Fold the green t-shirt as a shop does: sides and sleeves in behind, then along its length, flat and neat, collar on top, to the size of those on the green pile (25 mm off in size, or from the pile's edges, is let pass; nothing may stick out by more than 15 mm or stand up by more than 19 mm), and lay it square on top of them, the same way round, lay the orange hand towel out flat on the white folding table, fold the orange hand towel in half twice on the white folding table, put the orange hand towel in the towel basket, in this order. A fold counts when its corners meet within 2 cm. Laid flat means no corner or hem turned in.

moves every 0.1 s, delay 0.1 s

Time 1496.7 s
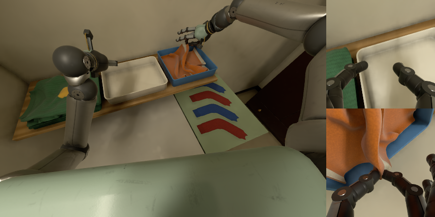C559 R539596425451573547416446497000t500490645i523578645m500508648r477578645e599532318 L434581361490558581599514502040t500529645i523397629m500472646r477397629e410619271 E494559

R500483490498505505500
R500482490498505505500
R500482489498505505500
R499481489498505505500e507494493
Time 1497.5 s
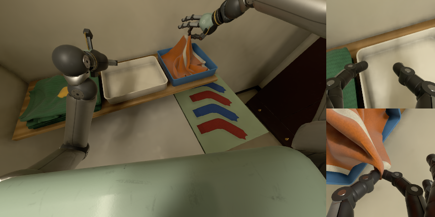C559 R539581417448568552426434514000t500490645i523578645m500508648r477578645e609528311 L434581361490558581599514502040t500529645i523397629m500472646r477397629e410619271 E494559

R500480489499506507500
R499479489499506507500
R499479489500506507500
R499480489500506506500
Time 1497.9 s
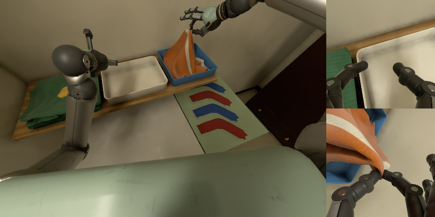C559 R538571413446563556436426522000t500490645i523578645m500507648r477578645e615528305 L434581361490558580599514502040t500529645i523397629m500472646r477397629e410619271 E494559

R498480489500506506500
R498481490499506507500
R499481490499506507500e506497493
R499481490500506506500
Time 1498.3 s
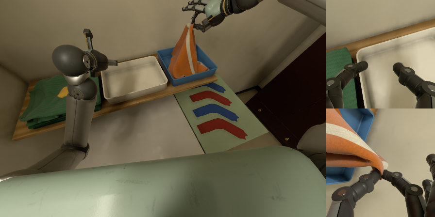C559 R538563409446558561446420528000t500490645i523578645m500507648r477578645e619528301 L434581361490558580599514502040t500529645i523397629m500472646r477397629e410619271 E494559

R499482490500506506500
R499484491499506506500
R499483492500505505500
R498484492500505505500
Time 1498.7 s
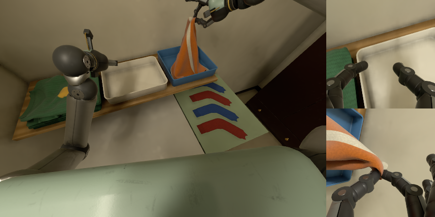C559 R538557406447554565455417533000t500490645i523578645m500507647r477578645e621528299 L434581361490558580599514502040t500529645i523397629m500472646r477397629e410619271 E494559

R499484492500505506500
R498485492500504505500
R498486493500504505500
R498487493499504505500
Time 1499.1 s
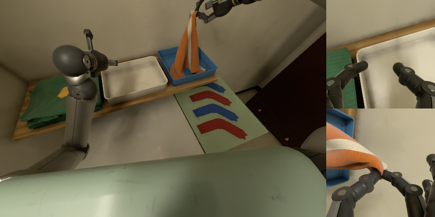C559 R538550403447550569464414536000t500490645i523578645m500507647r477578645e623528297 L434581361490558580599514503040t500529645i523397629m500472646r477397629e410619271 E494559

R499487493499505505500
R499489494500504504500
R499493496
hold
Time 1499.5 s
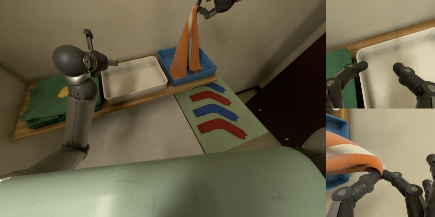C559 R538545401448547572473412539000t500490645i523578645m500507647r477578645e624528295 L434581361490558580599514503040t500529645i523397629m500472646r477397629e410619271 E494559

hold
hold
hold
hold
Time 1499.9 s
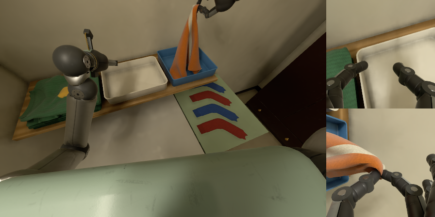C559 R538545401448547572473412538000t500490645i523578645m500507647r477578645e624528295 L434581361490558580599514503040t500529645i523397629m500472646r477397629e410619271 E494559

hold
hold
hold
hold
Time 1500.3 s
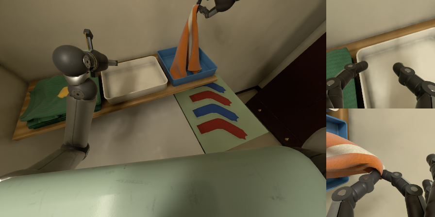C559 R538545401448547572473412538000t500490645i523578645m500507647r477578645e624528295 L434581361490558580599514503040t500529645i523397629m500472646r477397629e410619271 E494559

hold
hold
hold
hold
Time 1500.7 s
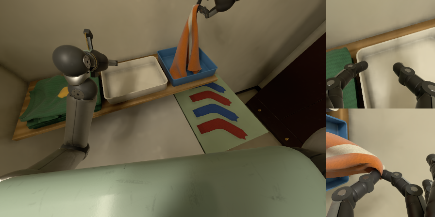C559 R538545401448547572473412538000t500490645i523578645m500507647r477578645e624528295 L434581361490558580599514503040t500529645i523397629m500472646r477397629e410619271 E494559

hold
hold
hold
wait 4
R498491497501501501500
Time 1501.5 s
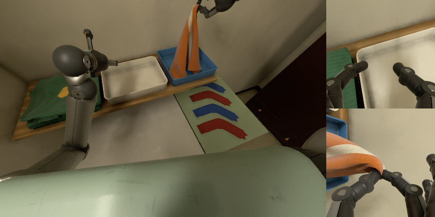C559 R538545401448547572473412538000t500490645i523578645m500507647r477578645e624528295 L434581361490558580599514503040t500529645i523397629m500472646r477397629e410619271 E494559

R498482497503501502500
R498478496503501502500e499492498
R498478496503501502500
R497475496504501502500
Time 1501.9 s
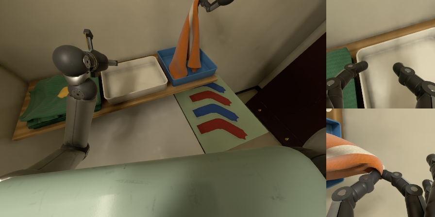C559 R537538401448543574476410536000t500490645i523578645m500507647r477578645e624526294 L434581361490558580599514503040t500529645i523397629m500472646r477397629e410619271 E494559

R497475496504501502500
R497473496504500503500
R497472496505500503500
R497471496505501503500
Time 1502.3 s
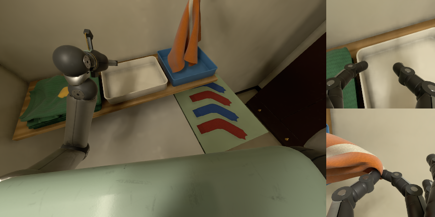C559 R537527400447537577479407530000t500490645i523578645m500507647r477578645e624524294 L434581361490558580599514503040t500529645i523397629m500472646r477397629e410619271 E494559

R497471495505501503500
R497471495505501503500
R498472496504501503500e497491499
R497472496504501503500
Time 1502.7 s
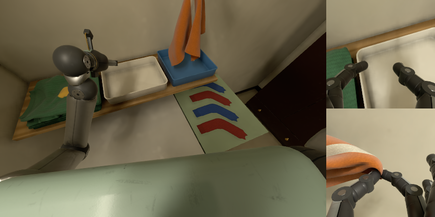C559 R536515399447529580484404524000t500490645i523578645m500507647r477578645e624523293 L434581361490558580599514503040t500529645i523397629m500472646r477397629e410619271 E494559

R497474496504501503500
R497476496504501503500
R498477496504501502500
R498478496504501502500
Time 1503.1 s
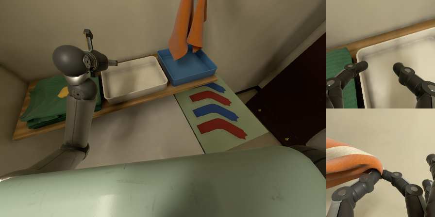C559 R535503398447521582488402518000t500490645i523578645m500507647r477578645e623519293 L434581361490558580599514503040t500529645i523397629m500472646r477397629e410619271 E494559

R498480497504501502500
R498488497
hold
R499498498
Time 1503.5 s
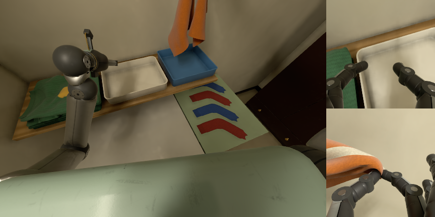C559 R535498398448518583490402515000t500490645i523578645m500507647r477578645e622518293 L434581361490558580599514503040t500529645i523397629m500472646r477397629e410619272 E494559

hold
R499499498
hold
hold
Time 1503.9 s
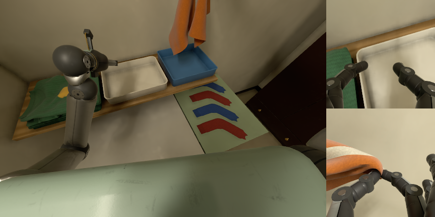C559 R535498398448518583490402515000t500490645i523578645m500507647r477578645e622518293 L434581361490558580599514503040t500529645i523397629m500472646r477397629e410619271 E494559

B496499502
B488498505
B478497510
B468495514
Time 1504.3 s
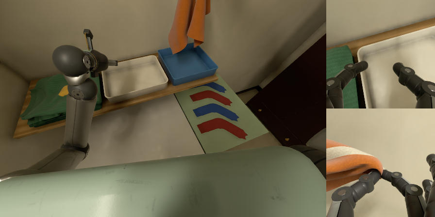C559 R535499397448518583490402515000t500490645i523578645m500507647r477578645e623518291 L434582360490559580599514502040t500529645i523397629m500472646r477397629e410619271 E494559

B458493518
B451491522
B444490526
B440489527
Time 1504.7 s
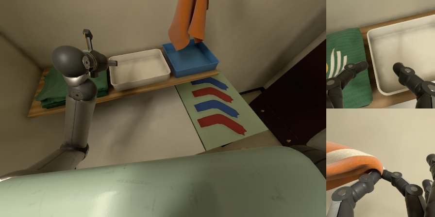C559 R535497397448517583490402514000t500490645i523578645m500507647r477578645e623518292 L434581360490558581599514502040t500529645i523397629m500472646r477397629e410619271 E494559

B436489529
B434488530
B433488530
B434488530
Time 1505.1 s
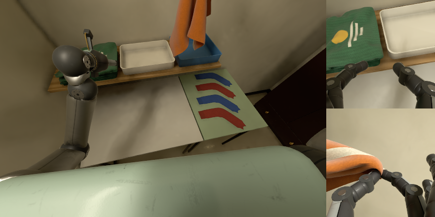C559 R535498398448518583490402515000t500490645i523578645m500507647r477578645e623518293 L434581361490558580599514502040t500529645i523397629m500472646r477397629e411619271 E494559

B436489529
B440489527
B447491524
B455492521
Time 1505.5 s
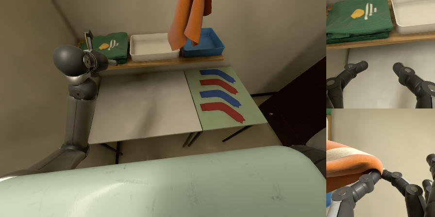C559 R535497398448517583490402514000t500490645i523578645m500507647r477578645e622518296 L434581362490558581599514503040t500529645i523397629m500472646r477397629e410619276 E494559

B462494517
B471495513
B480497509
B491498504
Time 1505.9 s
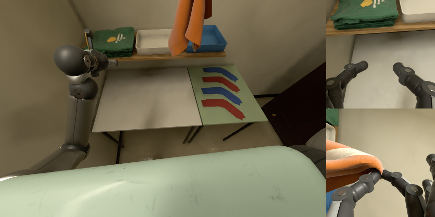C559 R534498399448518583490402515000t500490645i523578645m500507647r477578645e622518295 L434581362490558581599514503040t500529645i523397629m500472646r477397629e410620274 E494559

hold
hold
hold
hold
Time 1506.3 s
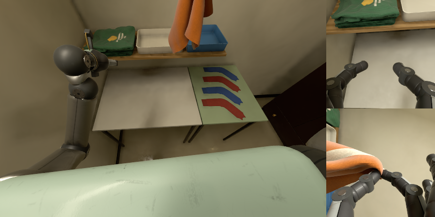C559 R535498398448518583490402515000t500490645i523578645m500507647r477578645e622518292 L434581361490559580599514503040t500529645i523397629m500472646r477397629e411619271 E494559

hold
hold
hold
hold
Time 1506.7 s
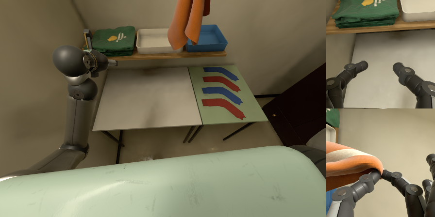C559 R535497397448517583490402514000t500490645i523578645m500507647r477578645e622518293 L434581361490558581599514503040t500529645i523397629m500472646r477397629e410619272 E494559

hold
hold
R499498497
hold
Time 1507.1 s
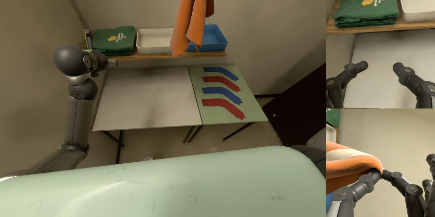C559 R535498398448518583490402515000t500490645i523578645m500507647r477578645e622518293 L434581361490559580599514503040t500529645i523397629m500472646r477397629e410619271 E494559

hold
hold
hold
hold
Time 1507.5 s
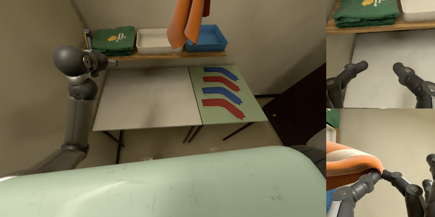C559 R535498398448518583490402515000t500490645i523578645m500507647r477578645e622518293 L434581361490558581599514503040t500529645i523397629m500472646r477397629e410619272 E494559

hold
hold
hold
hold
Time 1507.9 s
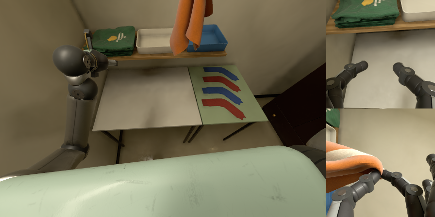C559 R535498398448518583490402515000t500490645i523578645m500507647r477578645e622518293 L434581361490558580599514503040t500529645i523397629m500472646r477397629e410619271 E494559

hold
hold
hold
hold
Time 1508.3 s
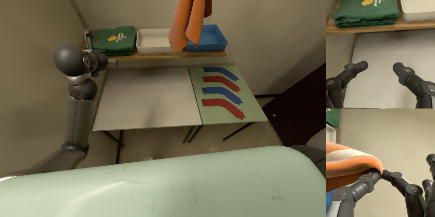C559 R535498398448518583490402515000t500490645i523578645m500507647r477578645e622518293 L434581361490558580599514503040t500529645i523397629m500472646r477397629e410619271 E494559

hold
R499499498
hold
hold
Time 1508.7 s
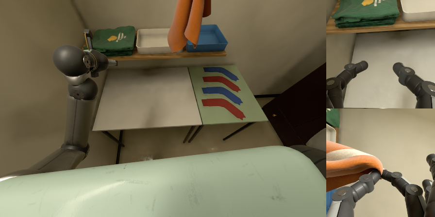C559 R535498398448518583490402515000t500490645i523578645m500507647r477578645e622518293 L434581361490558580599514503040t500529645i523397629m500472646r477397629e410619271 E494559

hold
hold
hold
hold
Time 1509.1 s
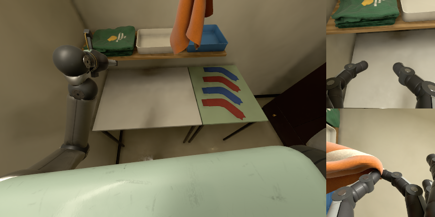C559 R535498398448518583490402515000t500490645i523578645m500507647r477578645e622518293 L434581361490558580599514503040t500529645i523397629m500472646r477397629e410619271 E494559

hold
hold
hold
hold
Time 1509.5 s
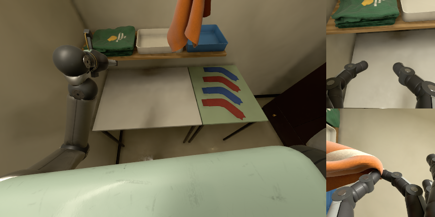C559 R535498398448518583490402515000t500490645i523578645m500507647r477578645e622518293 L434581361490558580599514503040t500529645i523397629m500472646r477397629e410619271 E494559

hold
hold
hold
hold
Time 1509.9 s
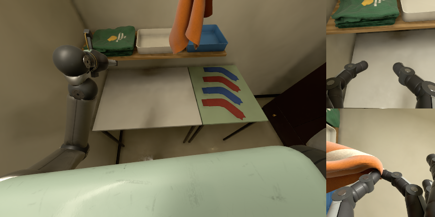C559 R535498398448518583490402515000t500490645i523578645m500507647r477578645e622518293 L434581361490558580599514503040t500529645i523397629m500472646r477397629e410619271 E494559

hold
hold
hold
hold
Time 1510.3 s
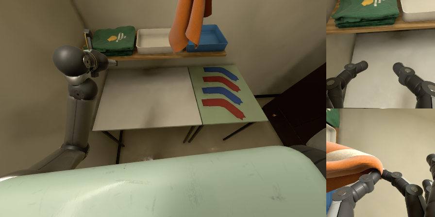C559 R535498398448518583490402515000t500490645i523578645m500507647r477578645e622518293 L434581361490558580599514503040t500529645i523397629m500472646r477397629e410619271 E494559

hold
hold
hold
hold
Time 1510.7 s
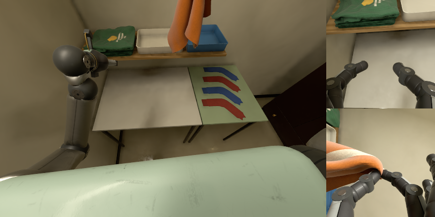C559 R535498398448518583490402515000t500490645i523578645m500507647r477578645e622518293 L434581361490558580599514503040t500529645i523397629m500472646r477397629e410619271 E494559

hold
hold
R499500498 L499501498
R499505498e499506502 L499506498e501506501
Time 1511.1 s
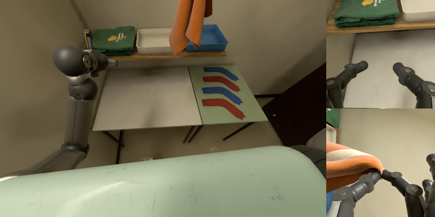C559 R535498398448518583490402515000t500490645i523578645m500507647r477578645e622518293 L434581361490558580599514503040t500529645i523397629m500472646r477397629e410619271 E494559

R499511498e498512502 L499511498e501513502
R499516498e498518502 L500516499e502518502
R499520499e499521502 L500520499e502521500
R499525499e500524501 L499525499e501523496
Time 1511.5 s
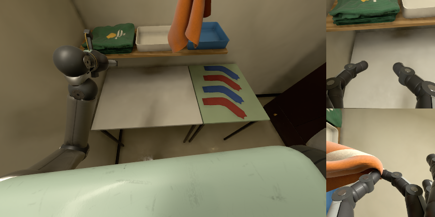C559 R535498398448518583490402515000t500490645i523578645m500507647r477578645e623518293 L434582361490558580599514503040t500529645i523397629m500472646r477397629e410620271 E494559

R499524498e500523501 L499524498e501523496
R499520497e499521501 L499521498e501521499
R499519497e499520501 L499520498e501521501
R499519498e499521502 L499520499e501521501
